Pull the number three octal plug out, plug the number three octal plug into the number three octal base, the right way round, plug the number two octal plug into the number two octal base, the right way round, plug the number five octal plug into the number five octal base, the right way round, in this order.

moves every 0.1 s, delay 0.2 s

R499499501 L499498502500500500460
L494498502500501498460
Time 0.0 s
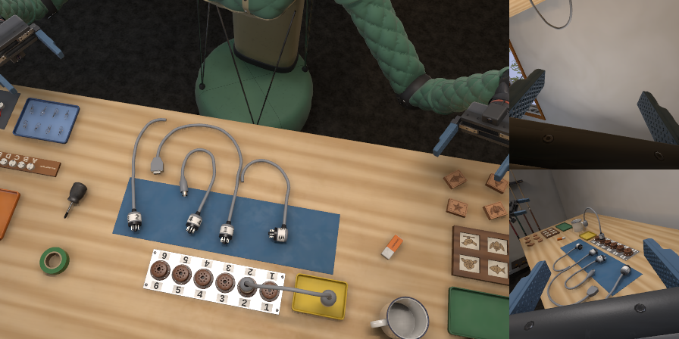C568 R386695385574507433433500426110e326777511 L599695334436507423567456440110e623798442

L485499502500502495460
R500499502 L471499503501505490462
L458500504502507486500
L450500504502508483500
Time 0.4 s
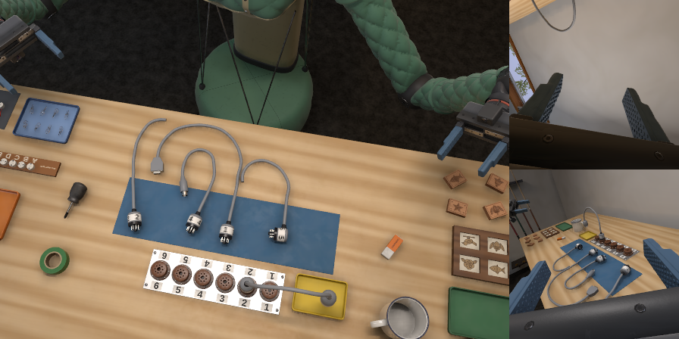C568 R386695384574507433433500426110e326777511 L591696335434514426560451437056e626796441

L447501504502509482500
L447501504502509481500
L447501504502509481500
L449502503502509481500
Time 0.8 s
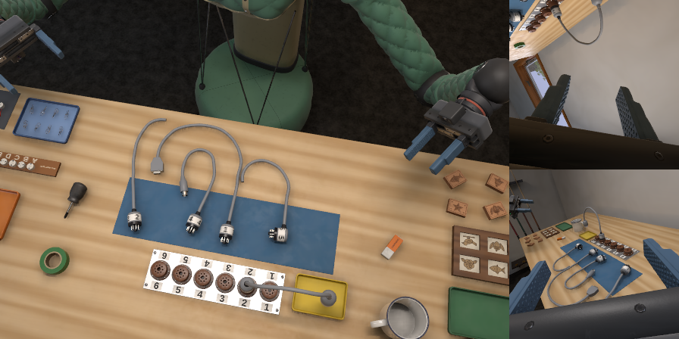C568 R386695384574507433433500426110e326777511 L569697335432534435538441429055e636783436

L450503500502510481500
L453504496502510482500
L454505493502509482500
L461506491501508484500
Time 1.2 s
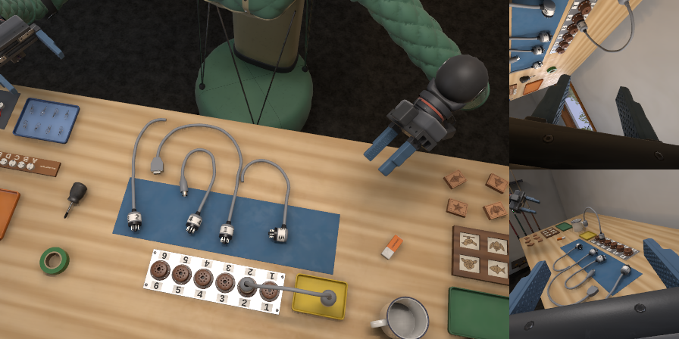C568 R386695384574507433433500426110e326777511 L551699334435551444515436424055e647762426

R499498502 L470506491500507487500
L476505491500506489500e505457479
L478505491500505490500e498466477
L478504490500505490500e480490468
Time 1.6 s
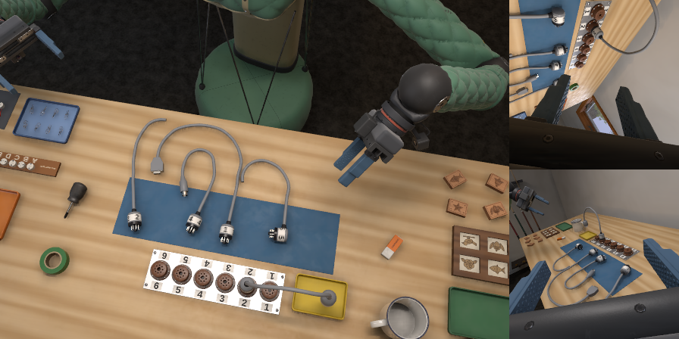C568 R386695384574507433433500426110e326777511 L538702330441565451494436423055e652741417

L477505490501505490500e465512461
L475505489501506489500
L473506488500506488500
L470507487500507486500
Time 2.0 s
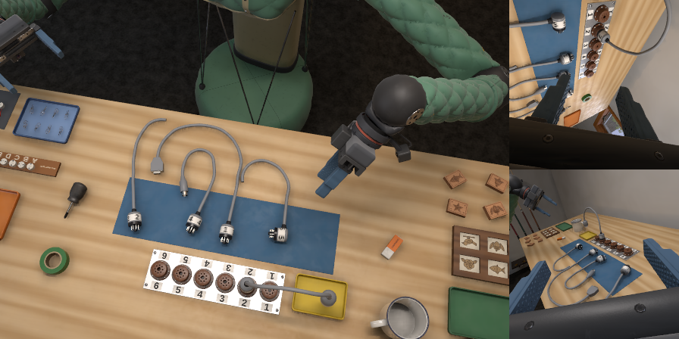C568 R386695384574507433433500426110e326777511 L527706324450575457476440423055e642739404

L467508485500507484500
L463509482501508483500
R500499501 L462510481501509482500
R500499501 L464512481500509482500
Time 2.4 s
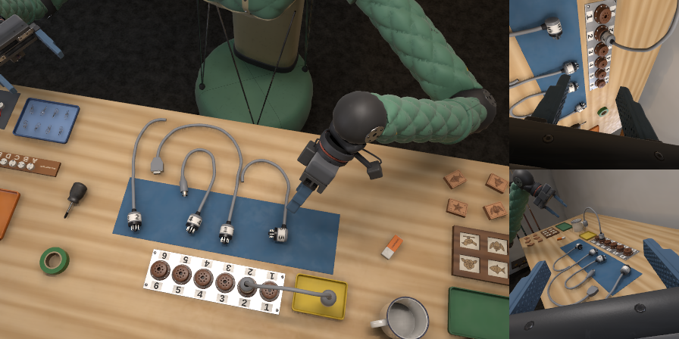C568 R386695385574507433433500426110e326777511 L513710317463585463455449426055e625738387

L468515481500509482500e456489469
L473519480500509482500e469478475
L478523478500509481500e479468479
L483528476499508481500e482468482
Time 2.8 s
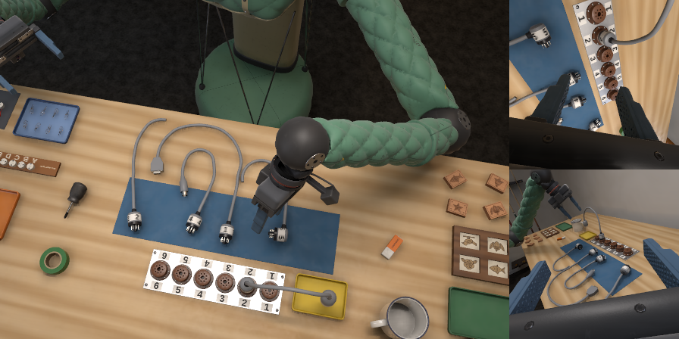C568 R386695384574507433433500426110e326777511 L502716309480592467437462432055e609732374

L488533475499508482500e478483485
L492536474499509483500
L493538473499509483500
L495536475499508483500
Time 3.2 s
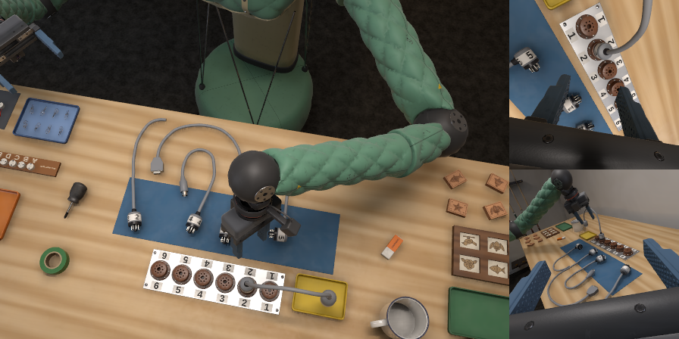C568 R386695385574507433433500426110e326777511 L496732297503595468420483443055e601724368

L495531479499507485500
L497521485499505489500
L499511492499503494500
L500503497
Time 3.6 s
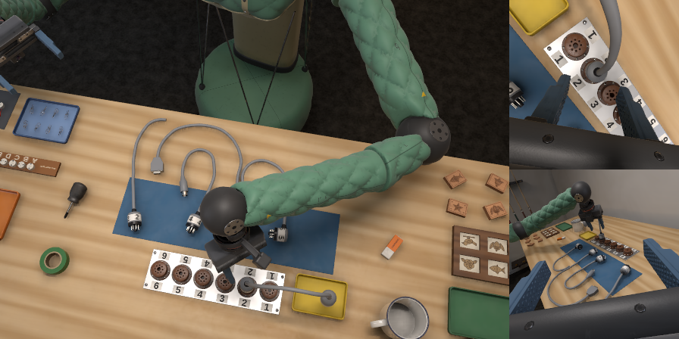C568 R386695384574507433433500426110e326777511 L494744289519592466413499450055e592724365

hold
hold
hold
L500499501
hold
